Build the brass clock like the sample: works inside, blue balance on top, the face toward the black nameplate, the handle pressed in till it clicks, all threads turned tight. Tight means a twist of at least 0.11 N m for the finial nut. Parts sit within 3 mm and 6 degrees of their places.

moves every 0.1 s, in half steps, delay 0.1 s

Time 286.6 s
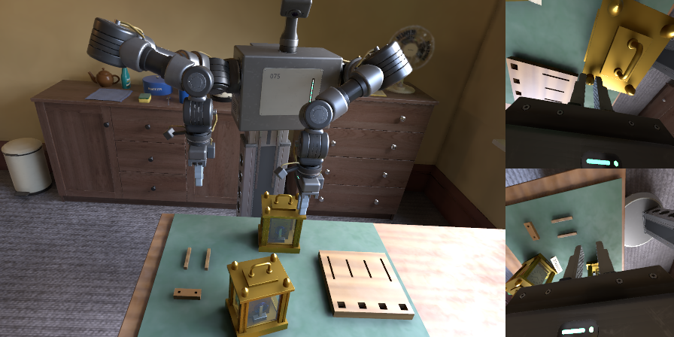C530 R469636458500600500495500600023e414545471 L546651450500600500513500599015e592548477

L500496500500614500500e503498501
L500496500500614500500
L500496500500606500500
L500496500500566500500
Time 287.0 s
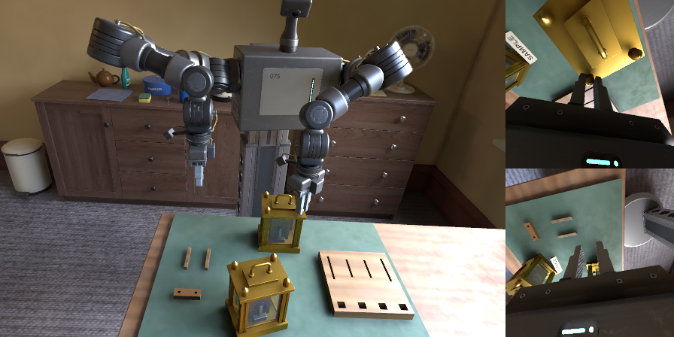C530 R469636458500600500495500600023e414545471 L546651450500600500583500555015e591546478

hold
L500496500500504500500
hold
hold
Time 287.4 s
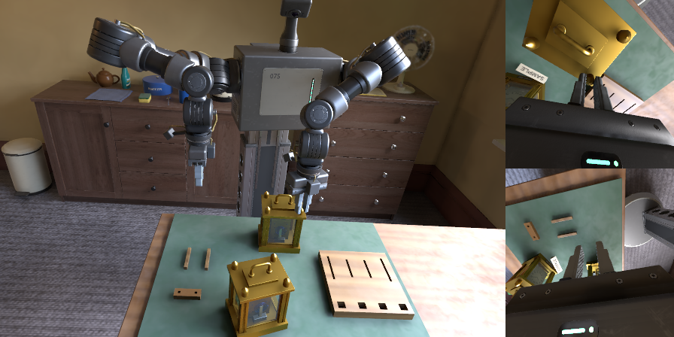C530 R469636458500600500495500600023e414545471 L546651450500600500593500538015e590546479

L500498500500450500510
L500498500500402500509
L500498500500386500500
L500500500500388500500
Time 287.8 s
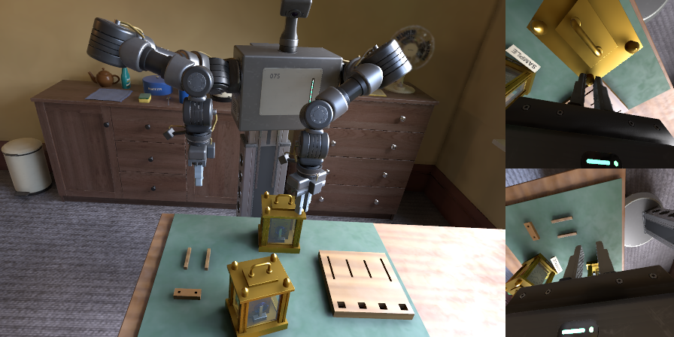C530 R469636458500600500495500600023e414545471 L546651449500600500573500568019e592548477

L501502502500388500500
L501502502500386500500
L500500500500388500500
L500500500500388500500
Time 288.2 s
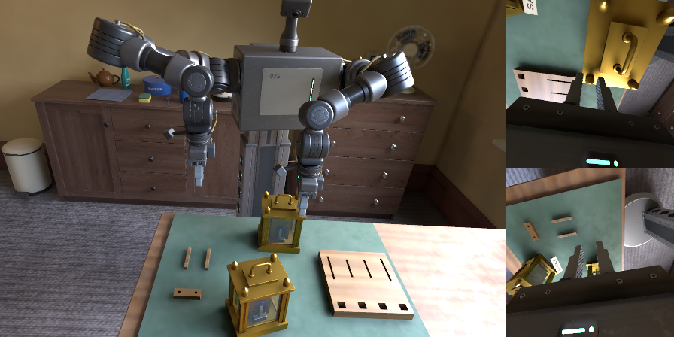C530 R469636458500600500495500600023e414545471 L546651450500600500496500600024e596555475

L501500502500388500500
L501500502500386500500e505516496
L500500500500388500500e504506499
L498500501500386500500e500500500
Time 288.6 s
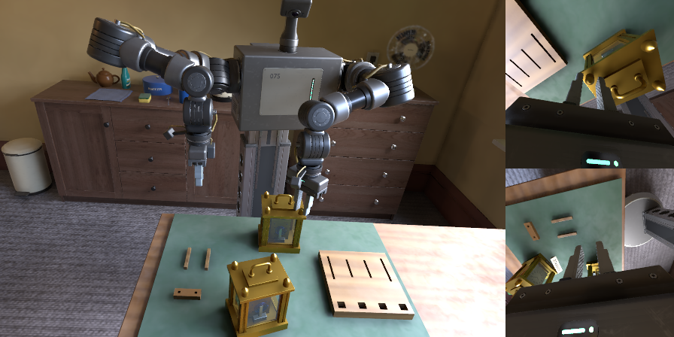C530 R469636458500600500495500600023e414545471 L546651449500600500415500553024e598560474

L498500501500386500500e500502500
L500500500500388500500e498496501
L500500500500386500500
L501498502500386500500e500500500
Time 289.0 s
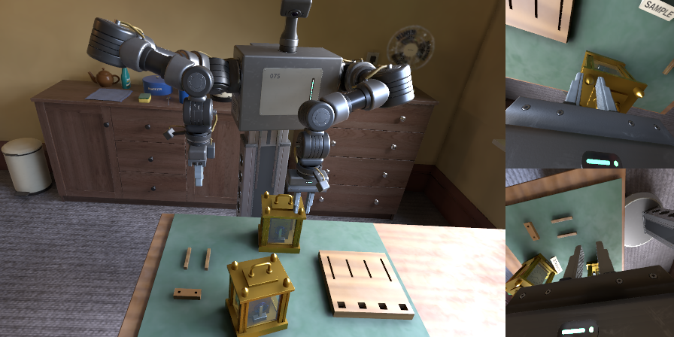C530 R469636458500600500495500600023e414545471 L546651449500600500402500481024e598560474

L503500501500388500500e498498501
L502500499500386500500e498496501
L500500500500386500500e498496501
L500498500500388500500e498496501
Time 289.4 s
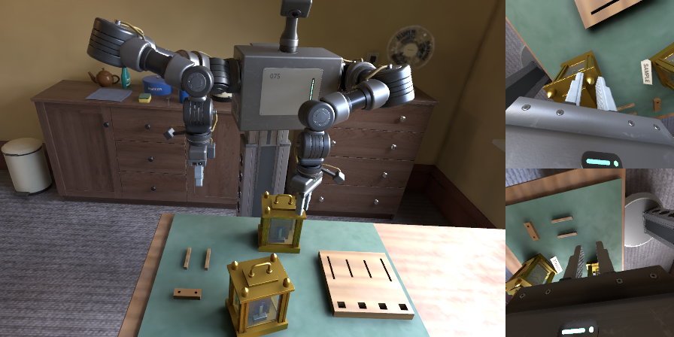C530 R469636458500600500495500600023e414545471 L546651449500600500451500413024e598560474

L498500501500386500500e500502500
L500500500500386500500e502504499
L501500502500386500500e500498500
L501500502500386500500e500500500
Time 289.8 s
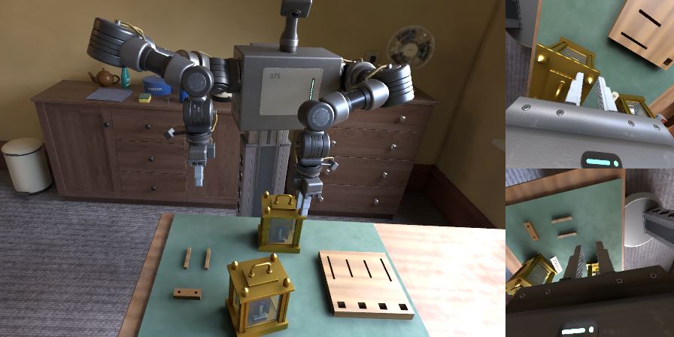C530 R469636458500600500495500600023e414545471 L546651449500600500545500411024e598560474

L500500500500388500500e502504499
L500498500501394502476e502502499
L500500500500436500500
L501500502500478500500
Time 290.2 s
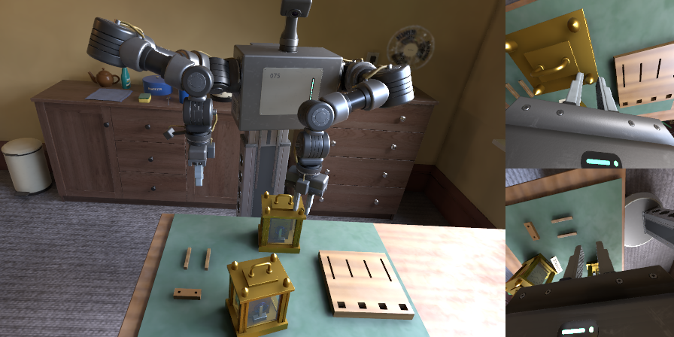C530 R469636458500600500495500600023e414545471 L546651449500600500593500463024e598560474

hold
hold
hold
L500498500500508500500
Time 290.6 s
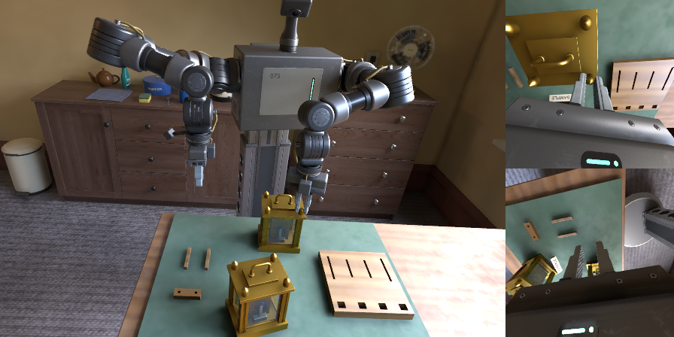C530 R469636458500600500495500600023e414545471 L546651449500600500596500473015e598561474

L500498500500548500500
L500496500500592500500
L500496500500610500500e490468508
L500496500500612500500
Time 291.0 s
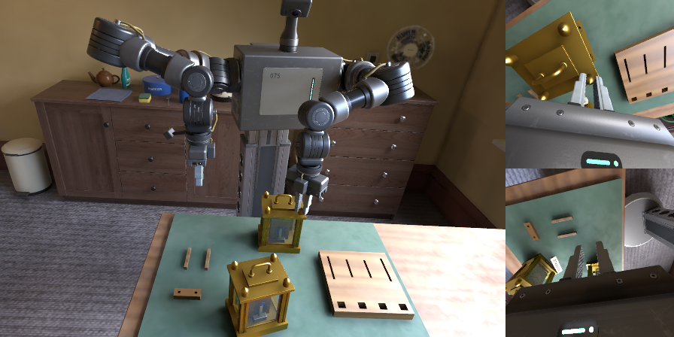C530 R469636458500600500495500600023e414545471 L546651449500600500574500432015e597559474

L500496500500614500500
L500496500500614500500e485466510
L500496500500614500500
L500496500500614500500
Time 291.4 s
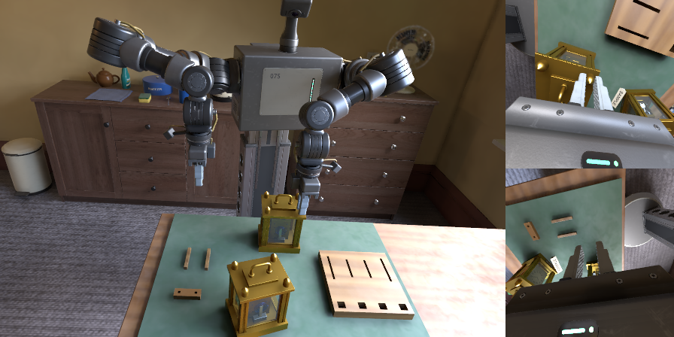C530 R469636458500600500495500600023e414545471 L546651450500600500497500400015e595552476

L500496500499614498500e492480507
L502496499500614500500e495488504
L500496500500612500500e499494503
L500496500498614501500e502502499
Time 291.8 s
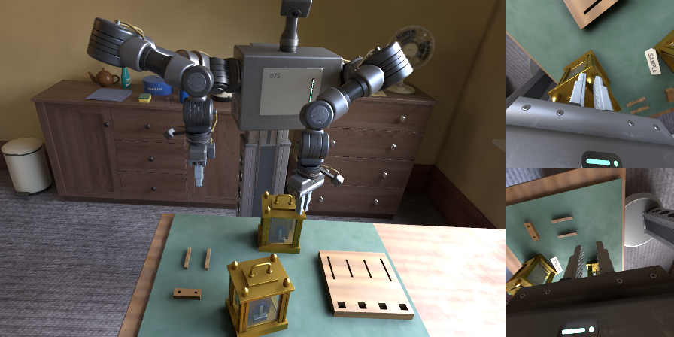C530 R469636458500600500495500600023e414545471 L546651450500600501422500438015e592548477

L500496500498614501500e503496501
L500496500500612500500e503496501
L500496500500612500500e504502499
L500494500498614501500
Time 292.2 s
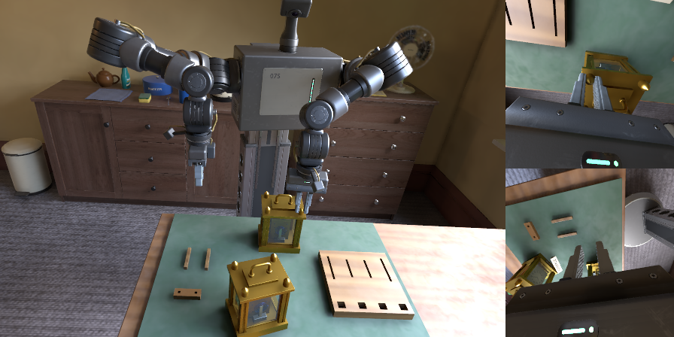C530 R469636458500600500495500600023e414545471 L546651450500600500402500519015e592549477

L500494500498614501500e501494502
L500494500500614500500e504504499
L500494500500614500500
L500494500500614500500e498498501
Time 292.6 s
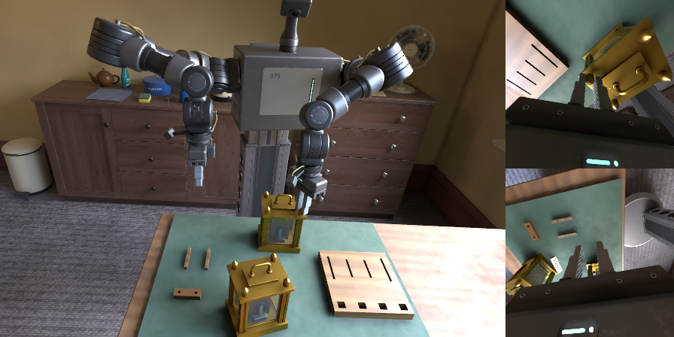C530 R469636458500600500495500600023e414545471 L546651450500600500450500587015e592549477

L500494500500616500500e504502499
L500494500500614500500e501496502
L500494500500612500500e499494503
L500494500500614500500
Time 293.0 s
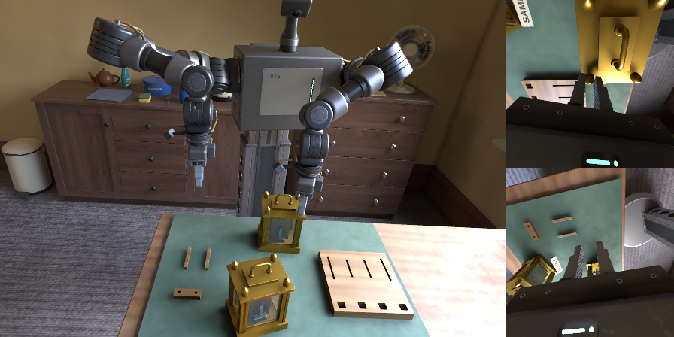C530 R469636458500600500495500600023e414545471 L546651450500600500534500594015e592548477

L500494500500614500500
L500494500500604500500
L500494500500566500500
hold
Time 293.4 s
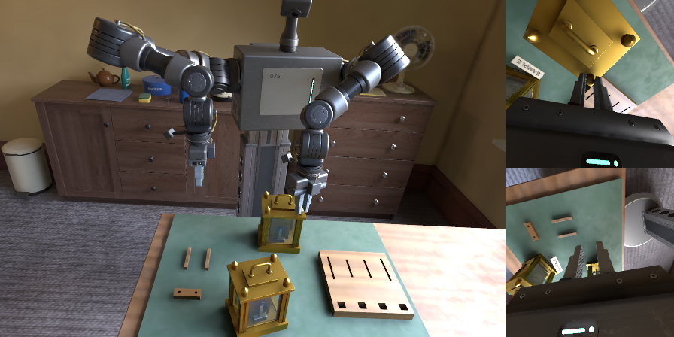C530 R469636458500600500495500600023e414545471 L546651449500600500591500542015e589545479

hold
hold
L500496500500452500510
L500498500500404500509
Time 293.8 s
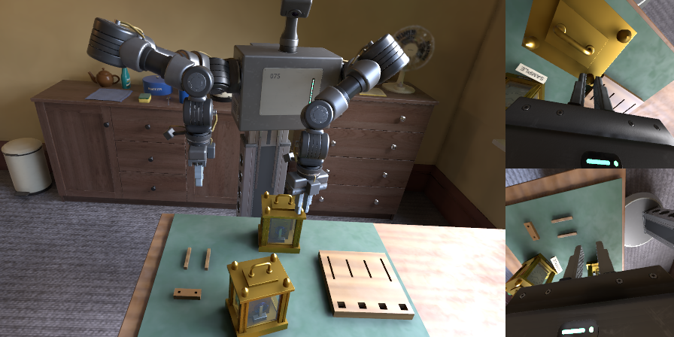C530 R469636458500600500495500600023e414545471 L546651449500600500591500543015e589544479

L501500502500388500500
L501502502500388500500
L500500500500388500500
L501500502500388500500
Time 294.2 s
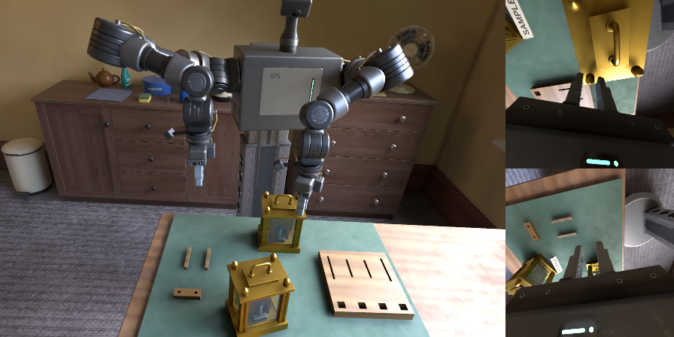C530 R469636458500600500495500600023e414545471 L546651449500600500528500596024e593550477

L501500502500388500500
L500500500500386500500
L500500500500388500500
L500500500500388500500
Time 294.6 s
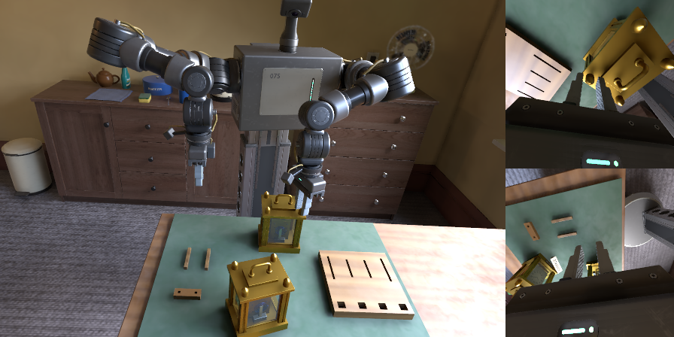C530 R469636458500600500495500600023e414545471 L546651449500600500446500584024e597556475

L501500502500388500500e505518496
L501500502500386500500e499506498
L498500501500386500500e498496501
L500500500500388500500e496502500
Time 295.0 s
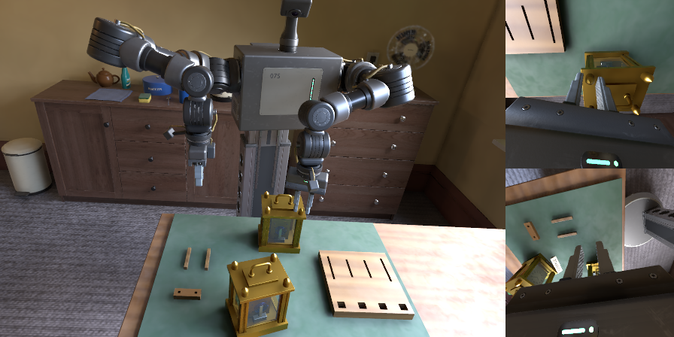C530 R469636458500600500495500600023e414545471 L546651449500600500401500514024e598560474

L500500500500388500500e498500501
L500500500500388500500e500502500
L501500502500386500500e498496501
L501500502500386500500
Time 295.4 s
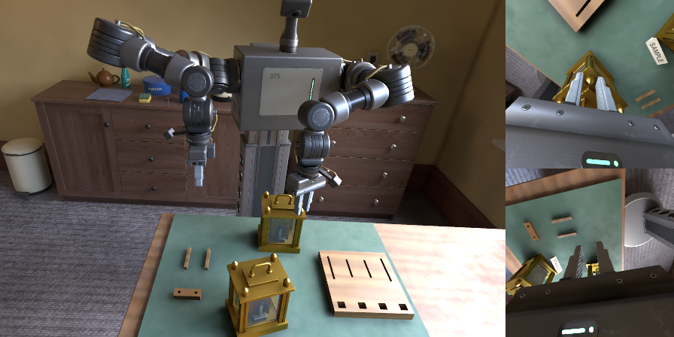C530 R469636458500600500495500600023e414545471 L546651449500600500425500434024e598560474

L500498500500388500500e500500500
L500500500500388500500e498496501
L500500500500388500500e498496501
L501500502500388500500e503496501
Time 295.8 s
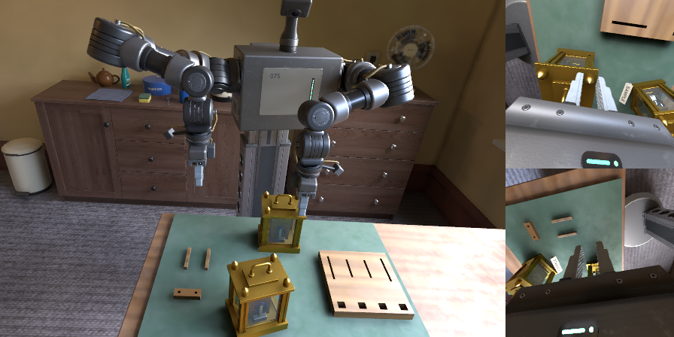C530 R469636458500600500495500600023e414545471 L546651449500600500512500401024e598560474

L500498500500388500500e504500500
L500498500500388500500e500500500
L500500500500386500500e502502499
L500500500500394500476
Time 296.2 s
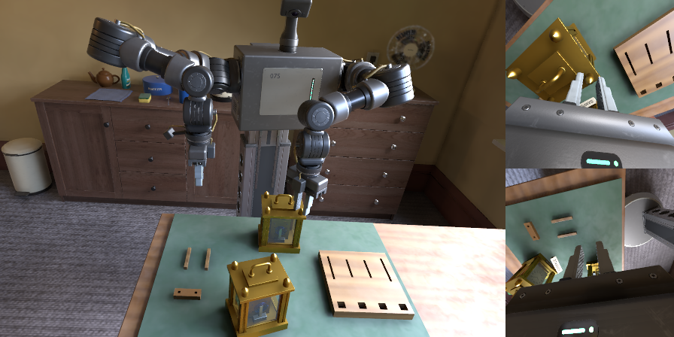C530 R469636458500600500495500600023e414545471 L546651449500600500576500435024e598560474

L500500500500436500500
L500500500500478500500
L500500500
L500500500500508500500
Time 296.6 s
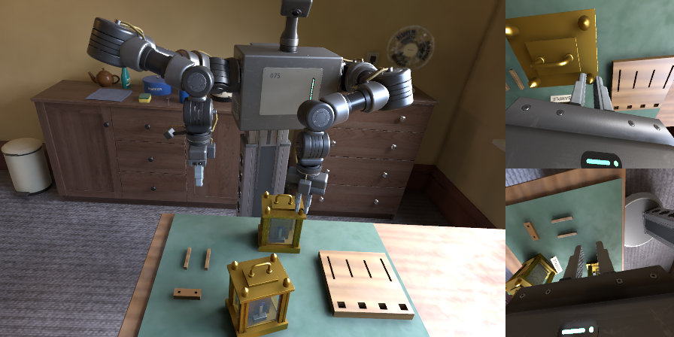C530 R469636458500600500495500600023e414545471 L546651449500600500596500470015e598562473

L500498500500548500500e501484504
L500496500500590500500
L500496500500610500500e492468507
L500496500500612500500
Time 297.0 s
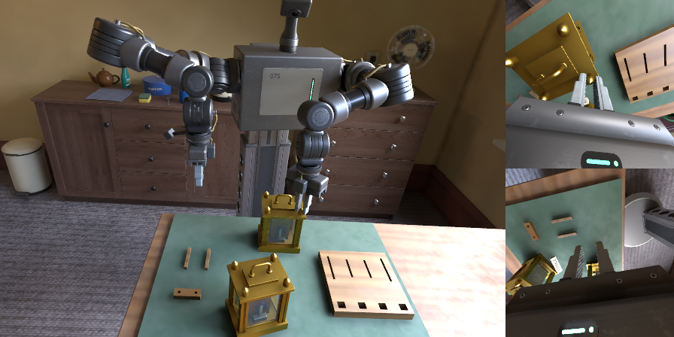C530 R469636458500600500495500600023e414545471 L546651449500600500572500431015e597560474

L500496500500614500500
L500496500500614500500e488468509
L500496500500612500500
L500496500500612500500
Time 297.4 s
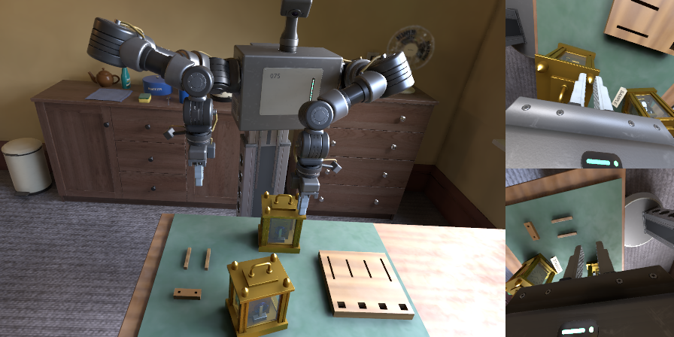C530 R469636458500600500495500600023e414545471 L546651450500600500494500400015e595553476

L500496500500612500500e483470511
L500496500500614500500e486480507
L500496500500612500500e497492503
L502496499500612500500e498496501
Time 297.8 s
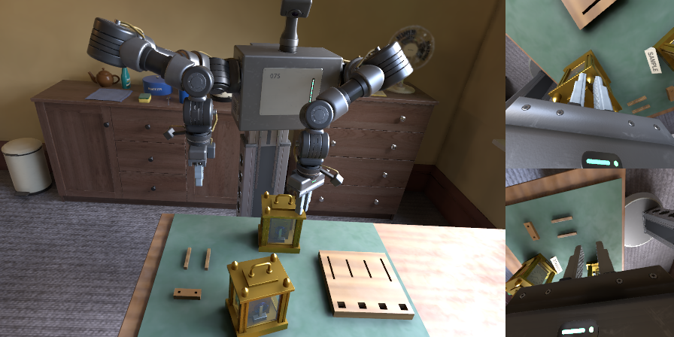C530 R469636458500600500495500600023e414545471 L546651450500600500415500448015e592548477

L500496500500612500500e500498500
L500496500500614500500e500500500
L500496500500614500500e498500501
L500496500498614501500e500500500
